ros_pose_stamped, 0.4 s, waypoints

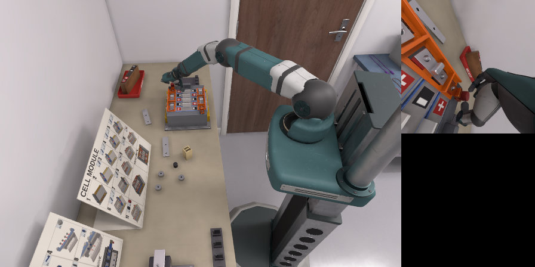R 664 -499 103, -1 -57 -82, 100 -3 0, 17, tips 17 24 107, 17 69 108, 6 44 73. Base. Camera 244 579 936, 16 -65 -74, -97 -22 -1
pose: {position: {x: 0.6641, y: -0.4994, z: 0.1031}, orientation: {x: 0.684, y: 0.666, z: -0.212, w: 0.207}}
gripper: {position: 0.0172}
thumb: {thumb_x: 0.0169, thumb_y: 0.0245, thumb_z: 0.1065}
index: {index_x: 0.0169, index_y: 0.0694, index_z: 0.1079}
middle: {middle_x: 0.0059, middle_y: 0.0438, middle_z: 0.0730}
base: {forward: 0.0000, left: 0.0000, turn_left: 0.000}

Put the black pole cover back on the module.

pose: {position: {x: 0.6642, y: -0.4986, z: 0.1318}, orientation: {x: 0.684, y: 0.666, z: -0.212, w: 0.207}}
thumb: {thumb_x: 0.0168, thumb_y: 0.0246, thumb_z: 0.1065}
index: {index_x: 0.0168, index_y: 0.0704, index_z: 0.1075}
middle: {middle_x: 0.0057, middle_y: 0.0439, middle_z: 0.0734}
base: {forward: 0.0001, left: 0.0000, turn_left: 0.000}
